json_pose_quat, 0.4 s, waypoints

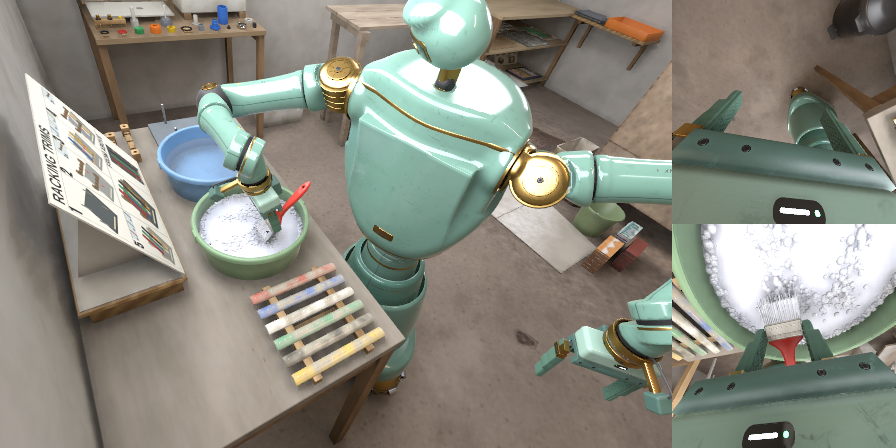R 359 -207 893, -26 10 -96, -35 -94 -1, 50. L 300 470 936, 1 0 -100, 34 -94 0, 110. Base. Camera 815 214 1520, -62 -34 -70, -60 79 15
{"right": {"position": [0.359, -0.207, 0.893], "rotation": [0.028, -0.974, 0.175, 0.139], "gripper": 0.050}, "left": {"position": [0.300, 0.470, 0.936], "rotation": [0.001, 0.985, 0.171, 0.004], "gripper": 0.110}, "base": [0.000, 0.000, 0.000]}

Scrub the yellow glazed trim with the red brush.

{"right": {"position": [0.359, -0.207, 0.904], "rotation": [0.028, -0.974, 0.174, 0.140], "gripper": 0.040}}
